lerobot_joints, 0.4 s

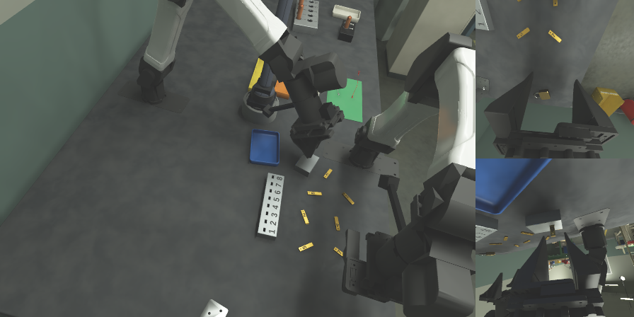R joints 83 20 105 16 96 7, 126 161 848, 17 62 -77, -96 26 0, 34. L joints 0 23 79 77 88 2, 397 293 910, 2 -3 -100, -3 100 -3, 75. Camera 679 91 1433, -61 -12 -78, -31 95 10
{"right_j1.pos": 83.3, "right_j2.pos": 19.5, "right_j3.pos": 105.0, "right_j4.pos": 15.9, "right_j5.pos": 95.7, "right_j6.pos": 6.6, "right_grip.pos": 46, "left_j1.pos": 0.2, "left_j2.pos": 23.2, "left_j3.pos": 79.0, "left_j4.pos": 76.6, "left_j5.pos": 88.5, "left_j6.pos": 2.1, "left_grip.pos": 100}

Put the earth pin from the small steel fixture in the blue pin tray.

{"right_j1.pos": 83.3, "right_j2.pos": 20.3, "right_j3.pos": 106.3, "right_j4.pos": 13.6, "right_j5.pos": 95.8, "right_j6.pos": 6.6, "right_grip.pos": 46, "left_j1.pos": 0.2, "left_j2.pos": 23.2, "left_j3.pos": 79.0, "left_j4.pos": 76.6, "left_j5.pos": 88.5, "left_j6.pos": 2.1, "left_grip.pos": 100}
